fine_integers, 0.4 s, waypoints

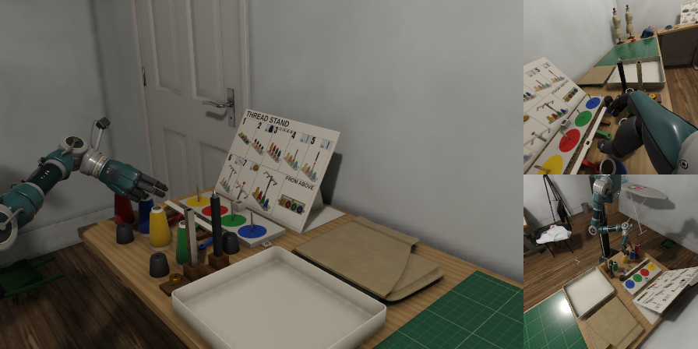R 412 -355 933, 72 -31 -62, -38 -92 1, 53, tips 15 13 124, 24 81 125, 6 81 125, -10 40 66, -21 39 60. Base. Camera -473 -1095 1384, 84 41 -35, 43 -90 -2
41172,-35506,93328,26301,-5184,12632,5284,1506,1278,12443,2359,8057,12541,640,8066,12545,-990,4019,6576,-2117,3947,5966,0,0,0

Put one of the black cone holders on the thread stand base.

27127,-32183,90725,25910,-5506,12843,5314,1514,1256,12443,2356,8077,12542,636,8073,12541,-995,4017,6583,-2094,3950,5975,2,-1,1
